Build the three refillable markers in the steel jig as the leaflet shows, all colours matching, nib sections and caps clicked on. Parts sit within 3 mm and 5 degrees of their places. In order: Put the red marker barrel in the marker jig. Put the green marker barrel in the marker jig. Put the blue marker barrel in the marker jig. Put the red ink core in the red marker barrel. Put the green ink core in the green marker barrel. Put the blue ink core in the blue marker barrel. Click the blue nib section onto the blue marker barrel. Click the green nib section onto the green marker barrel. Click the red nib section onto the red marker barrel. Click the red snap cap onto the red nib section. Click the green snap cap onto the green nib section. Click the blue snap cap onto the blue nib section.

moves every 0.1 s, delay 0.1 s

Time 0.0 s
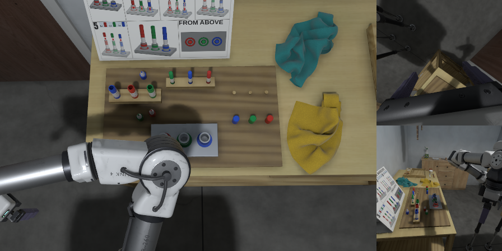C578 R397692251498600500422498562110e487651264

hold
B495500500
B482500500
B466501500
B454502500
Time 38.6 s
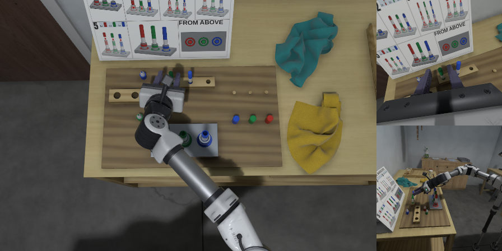C578 R484716335512556582599500486038e532680215

R501509508
R501509508
R501507508
R501505506
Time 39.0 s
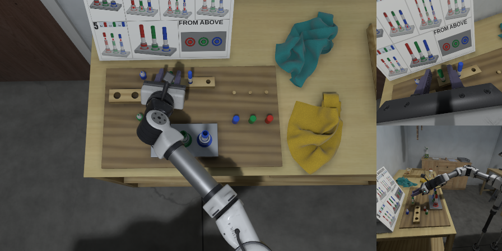C578 R485719338512556582599500486038e531683217

R501503503
hold
hold
R499500500500500500462
hold
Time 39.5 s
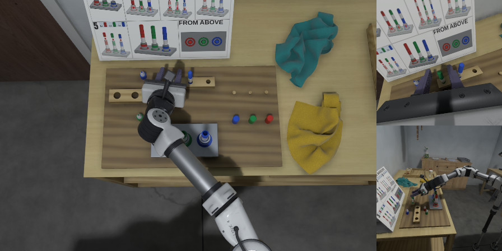C578 R485720340512556582599500486038e530684218

hold
hold
hold
hold
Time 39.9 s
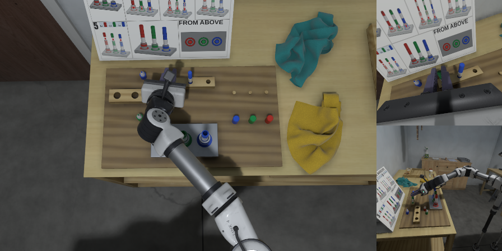C578 R485720340512556582599500486011e530684218

R500498500
R500491500
R501482500
R501473499500501500500
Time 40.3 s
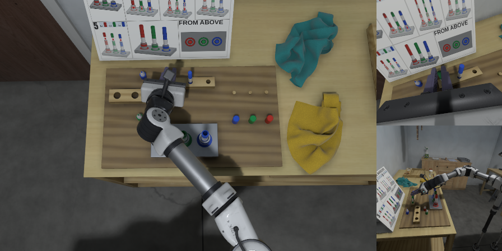C578 R485718340512556582599500486011e530683218

R502468495
R504464483500502500500e506475487
R507462470500503500500
R509464459500503500500
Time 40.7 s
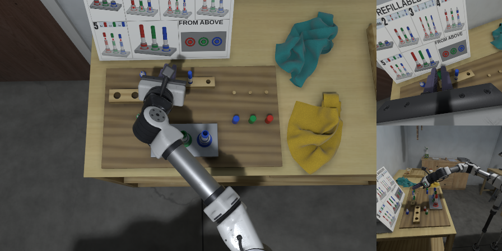C578 R486704335514556582599500483011e531675215

R510471453499503500500
R511476450499504500500
R511480448500504500500e515484459
R511485448500504500500e514487457
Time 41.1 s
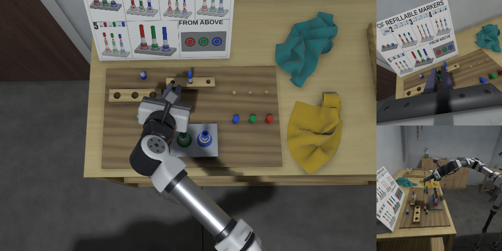C578 R490692315518556581598500479011e538667201

R511490450500504500500e512491458
R508497461
R505503474
R503504488
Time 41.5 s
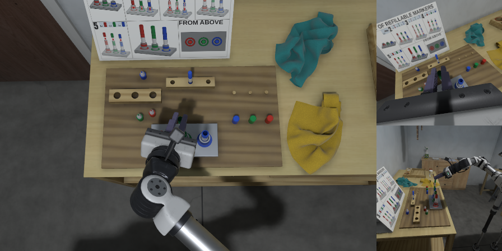C578 R493689296521556580597500475011e543663184

hold
R500501500
hold
hold
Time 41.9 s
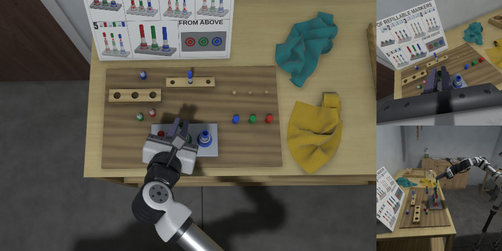C578 R494690294521556580597500475011e544664181

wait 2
R500504500
R500508500
R499513500
R499518499
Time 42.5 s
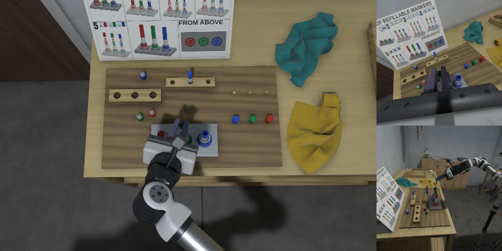C578 R494692294521556580597500475011e544665182

R499525499
R500532500
R500535500e502516504
R500534500
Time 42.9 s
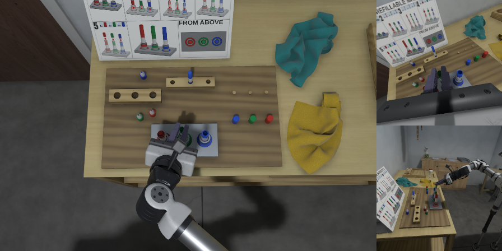C578 R494704294521556580597500475011e545670183

R500528499
R500522499
R500512500
R499504500
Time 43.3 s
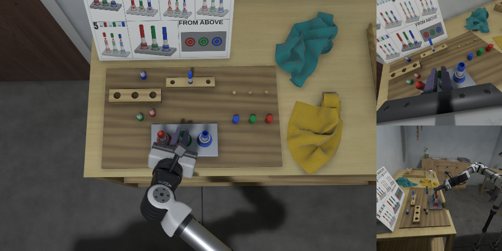C578 R494715294521556580597500475011e546677184

hold
hold
R500500500500500500527
hold
hold
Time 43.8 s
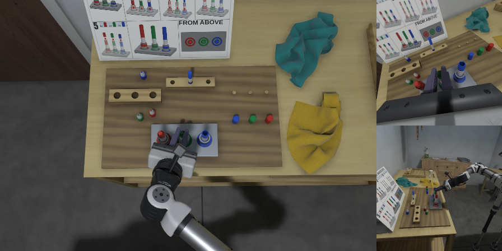C578 R494715294521556580597500474011e546678184

hold
hold
hold
R500496501
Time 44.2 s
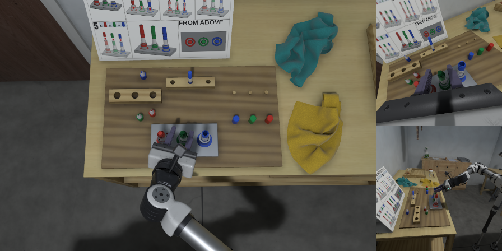C578 R494715294521556580597500474038e546678184

R501490504
R502486513
R504487527e494492517
R504492539500499500500e491493525
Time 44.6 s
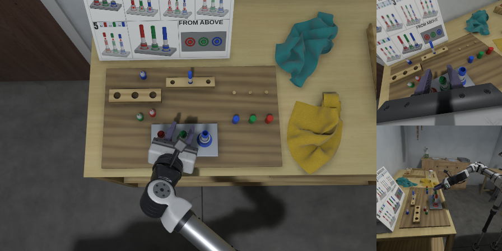C578 R494711298521556580597500475038e545676185

R504497545
R504501547500499500500
R504504548500498500500
R504508547e487505529
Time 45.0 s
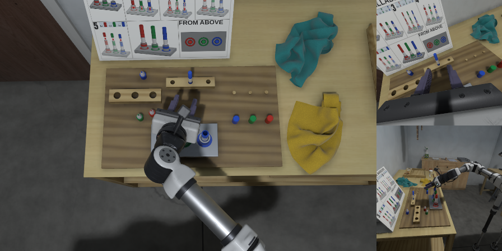C578 R496709317520556580597500476038e541675197

R504511543500499500500
R503512534
R502513521501499500500
R500510511501499500500
